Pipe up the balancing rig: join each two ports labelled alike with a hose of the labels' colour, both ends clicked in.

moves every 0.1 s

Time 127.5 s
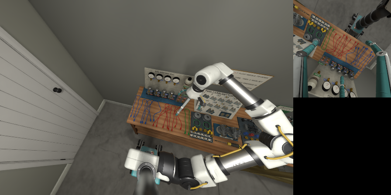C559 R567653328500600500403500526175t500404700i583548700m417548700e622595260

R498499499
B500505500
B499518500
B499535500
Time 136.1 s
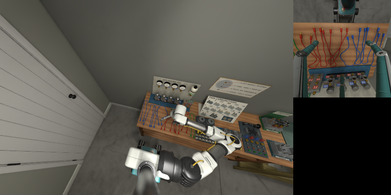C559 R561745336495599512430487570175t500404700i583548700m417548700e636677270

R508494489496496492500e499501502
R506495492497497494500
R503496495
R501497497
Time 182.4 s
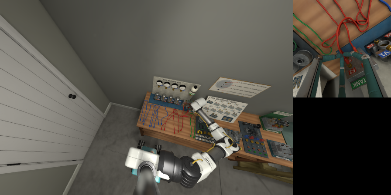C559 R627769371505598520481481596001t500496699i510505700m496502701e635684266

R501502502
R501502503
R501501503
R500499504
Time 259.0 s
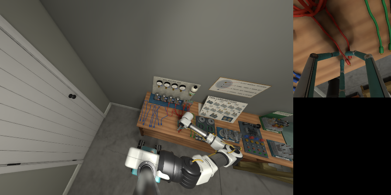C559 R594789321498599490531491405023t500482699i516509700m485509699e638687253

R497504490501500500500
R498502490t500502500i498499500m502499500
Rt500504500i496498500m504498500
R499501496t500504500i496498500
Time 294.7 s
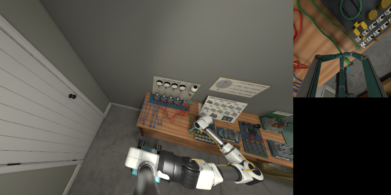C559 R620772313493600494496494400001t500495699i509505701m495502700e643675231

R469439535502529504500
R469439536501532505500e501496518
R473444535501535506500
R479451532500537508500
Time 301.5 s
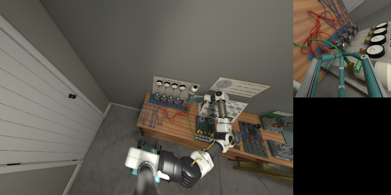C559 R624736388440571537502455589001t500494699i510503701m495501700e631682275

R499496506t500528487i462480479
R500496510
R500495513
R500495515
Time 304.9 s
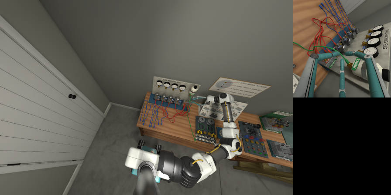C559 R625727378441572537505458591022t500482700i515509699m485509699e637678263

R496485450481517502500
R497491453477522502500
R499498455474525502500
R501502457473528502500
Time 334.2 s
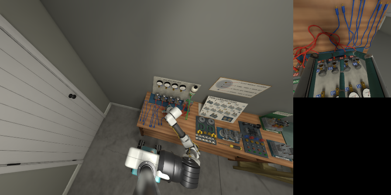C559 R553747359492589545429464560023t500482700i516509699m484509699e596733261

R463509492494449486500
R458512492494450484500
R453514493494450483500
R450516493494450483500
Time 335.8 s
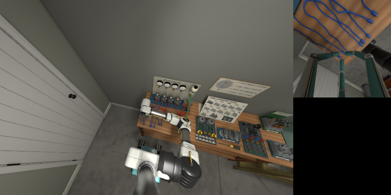C559 R493769348495599490498490400023t500482700i516509699m484509699e578706309

R464512496493463503500
R472509496495472503500
R480505497497480502500
hold
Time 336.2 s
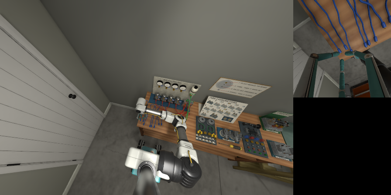C559 R485772346497599483529485406023t500482700i516509699m484509699e568703314

R495501498499495501500
hold
hold
R498500499500500500500
hold
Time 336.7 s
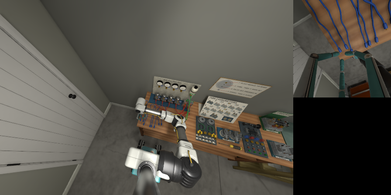C559 R484773346496598482532484406023t500482700i516509699m484509699e567703314

R498501501
R498505502501500499500
R497511506503501499500
R496519509504502499500
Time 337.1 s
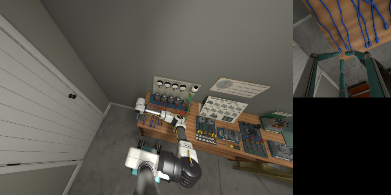C559 R484774347497599483532485406023t500482700i516509699m484509699e566703314

R495525513505503499500
R495529514506503499500
R495529513505502499500
R496526509504501499500
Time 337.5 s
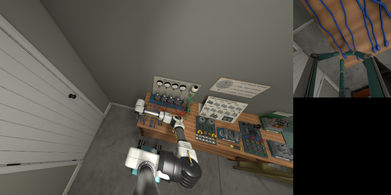C559 R483783351497599488529490405023t500482700i516509699m484509699e564706313

R497522504503501499500
R498517500
R498512497
R498507496
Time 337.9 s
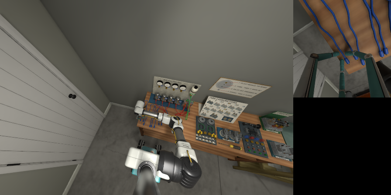C559 R482789352498600491528492404023t500482700i516509699m484509699e562708312

R498504496t500505500i496498500m504498500
R498503497
R499502498t500505500i496498500m504498500
Rt500505500i496498500m504498500
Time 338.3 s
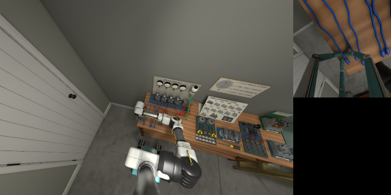C559 R482790352498600491528492404014t500487699i512507699m488507699e562708312

Rt500505500m504498500
Rt500505500i496498500m504498500
Rt500505500i496497500m504498500
Rt500506500m505497500
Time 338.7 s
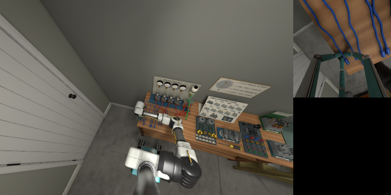C559 R482790352498600492528492404008t500491700i510506700m491505700e562708312

Rt500507499i495496499m505497499
Rt500507499i494496499m506497499
R500501498t500502499i498497499m506497499
R500497498t500502499m506497499
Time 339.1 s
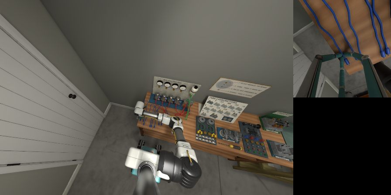C559 R482790352498600492528493404005t500493701i509507701m494503701e562708312

R500491498m507497499
R499483499t500504498i495497498m504498498
R499479499t500510497i487493495m511494495
R499481499t500516494i479488491m519490491
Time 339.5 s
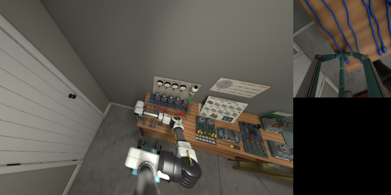C559 R482786352498600491528492404003t500493700i510506701m495502700e563707312

R499486499t500519492i475486488m524487488
hold
Rm523487488
hold
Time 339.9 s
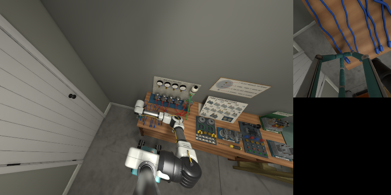C559 R482783352498600491528492404001t500496699i510505700m495502700e563706313

hold
R502495502499499500500t500519492i472484487m526485486
R507491506t500523490i467481483m531482482
R516484513499497500500t500524489i466481482m532482481
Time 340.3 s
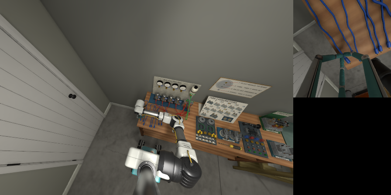C559 R483783352498600491528492404001t500496699i510505700m496502700e564705313

R524478519499496500500
R534470526499493501500
R542464531501490502500
R548459535505486503500
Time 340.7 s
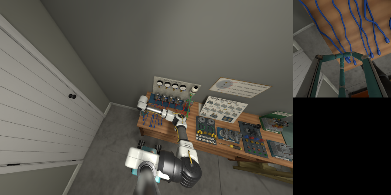C559 R492774360498599490534491407000t500496699i510505700m496502700e570700315

R552458536509483504500
R553459537515479505500
R554461536520476506500
R553463535525474507500
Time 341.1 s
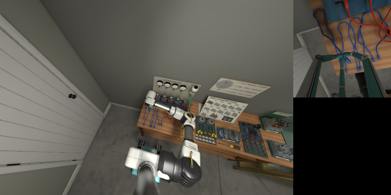C559 R509762372493600502553505416000t500496699i510505700m496502700e586692314

R551465533528474506500
R546469531531478506500
R540473529533482507500
R532479525534488509500
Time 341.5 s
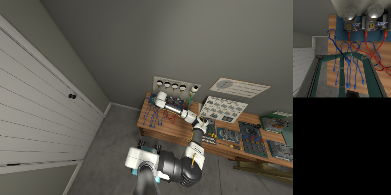C559 R523751385482594530571533438000t500496699i510505700m496502700e606689304

R526484522536493511500e546519445
R519489519537498514500e539523443
R514492517538501516500e531527442
R510494516537502518500
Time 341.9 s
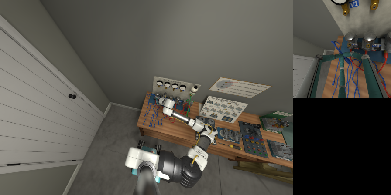C559 R530745395469572563567563461000t500496699i510505700m496502700e618695287

R508496516537502519500
R506499516534501518500
R505503517531501515500
R504508518525501512500
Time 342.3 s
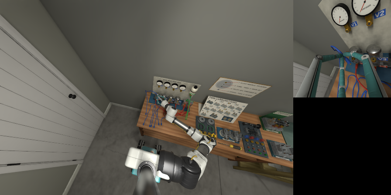C559 R531742402460537584552584488000t500496699i510505700m496502700e615713270

R502513519519501509500
R501515518512501507500
R499515516
R498511513503501502500
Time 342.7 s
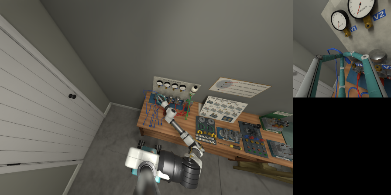C559 R532745408458519589545589502000t500496699i510505700m496502700e601729263

R497507509
R498503505
R499501502
hold
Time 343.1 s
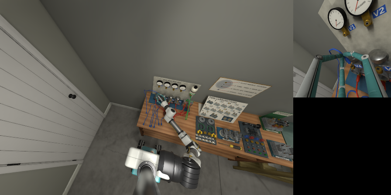C559 R532747411458518589544590503000t500496699i510505700m496502700e597732263

hold
hold
hold
hold
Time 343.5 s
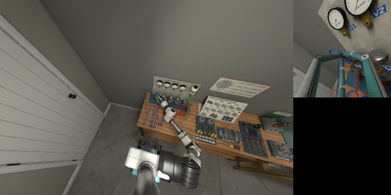C559 R532747411458518589544590503000t500496699i510505700m496502700e597732263

hold
hold
hold
hold
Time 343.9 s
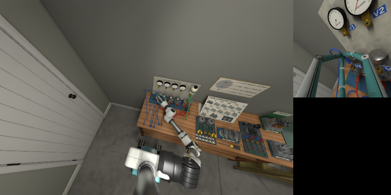C559 R532747411458518589544590503000t500496699i510505700m496502700e597732263

hold
hold
hold
hold
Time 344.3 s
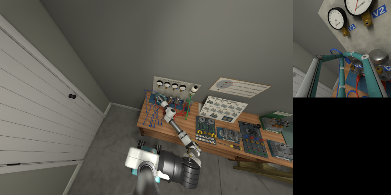C559 R532747411458518589544590503000t500496699i510505700m496502700e597732263

hold
hold
R498502499
R497504499
R496507499
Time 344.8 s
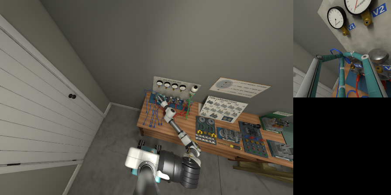C559 R532748411458518589544590503000t500496699i510505700m496502700e597732263

R496508500
R496507501
R496505502
R496503502
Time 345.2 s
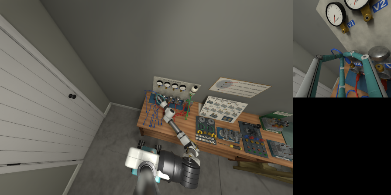C559 R531751411458518589544590503000t500496699i510505700m496502700e594733263

R496502502
R496502502
R496502502
R496502502
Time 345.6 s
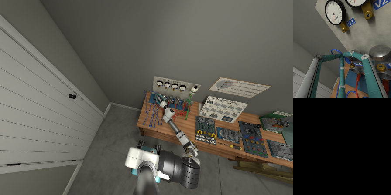C559 R530752412458518589544590503000t500496699i510505700m496502700e593734264

R497503502
R499503500
R500503498
R502503496
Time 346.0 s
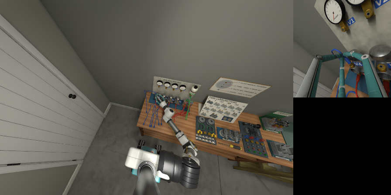C559 R530752413458518589544590503000t500496699i510505700m496502699e592735264

R503504495
R504504495
R505505495
R505505495
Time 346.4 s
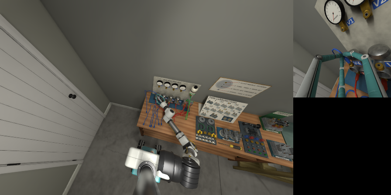C559 R531753412458517589544590504000t500495699i510504700m496501700e592735263

R504506495
R503505496
hold
hold
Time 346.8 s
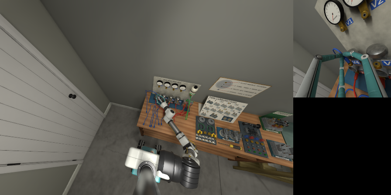C559 R532753411458517589544590504000t500495699i510504700m496501700e592735262

hold
hold
R501507499t500526488i465482481m533482481
R501510499t500527487i463481480m534482480
R502514499
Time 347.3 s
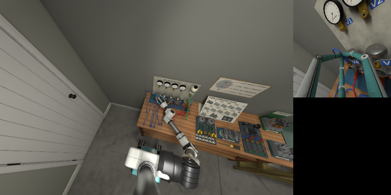C559 R533754411458517589544590504000t500494699i510503700m497500699e592735262

R502517499t500528487
R502520499
R502522499
R502521499
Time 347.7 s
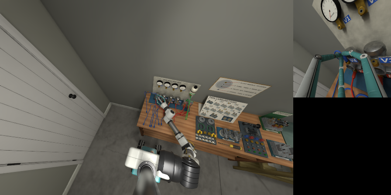C559 R533756412458516589544590505002t500492700i510498700m498497698e589737262

R502521499
hold
Rt500533486
hold
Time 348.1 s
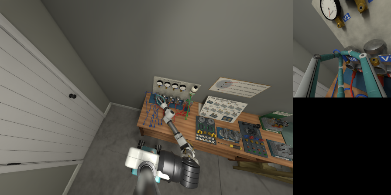C559 R533758413457515589544590505005t500490700i510495699m498495698e588738262

hold
hold
hold
R502510499
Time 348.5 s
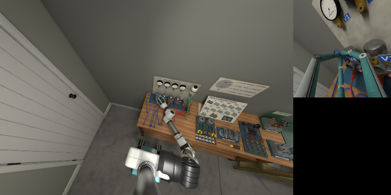C559 R533758413457515589544590506005t500490700i510495699m498495698e588738262

R501504499
R499498499
R498494500t500532486i466487481m532487482
R497495499t500523490i475492487m522493488
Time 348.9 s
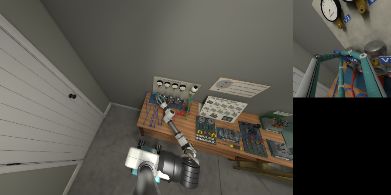C559 R533756412458517589544590504002t500492699i510497699m498497698e590737262

R497496499t500505497i492502496m502503497
Rt500492500i505509500m489510501
R498498499t500489501i506510501m487510502
R500498497t500488502i506512502m487509503
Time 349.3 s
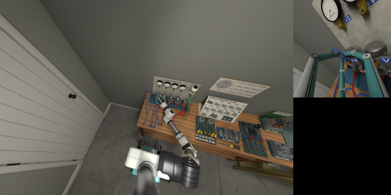C559 R532756411458518589544590503019t500484699i514507699m487508699e591736262

R500496493
R500492484t500499500i500501500m499501500
R499487474t500502500m502499500
R497482463498500500500
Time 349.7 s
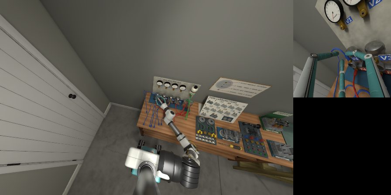C559 R532753406458518589544590503024t500482700i516510700m484510700e594735258

R494478455495500500500i499499500m501499500
R490477449490500500500
R486479446484501500500
R484485445476502499500e558448513
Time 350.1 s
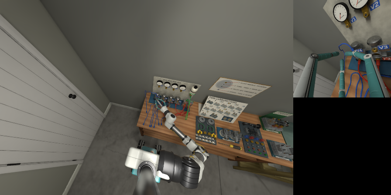C559 R529747391459528587544589492023t500482700i515509700m484509700e608728254

R482493446469503499500
R481501446463504498500
R481506447460505496500
R480507447459506495500
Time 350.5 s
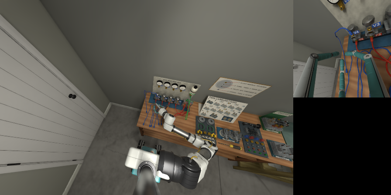C559 R525748376463554575543582462023t500482700i515509700m484509700e620713263

R480508448458507494500
R479509448458508493500
R480512449459509492500
R480516451460510491500e469495548
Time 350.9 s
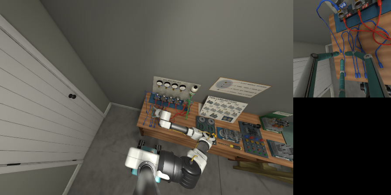C559 R519754356473586543542550424023t500482700i515509700m484509700e616706279

R480521452460511490500
R480528454462511489500
R480532456464511489500
R482534460468510489500
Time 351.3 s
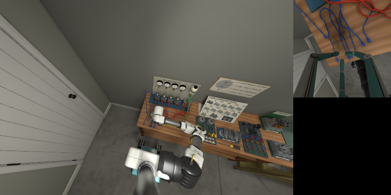C559 R514763341485598511536516408023t500482700i515509700m484509700e605708292

R485531466473509490500
R489524475480507492500
R492517482487505494500e485501510
hold
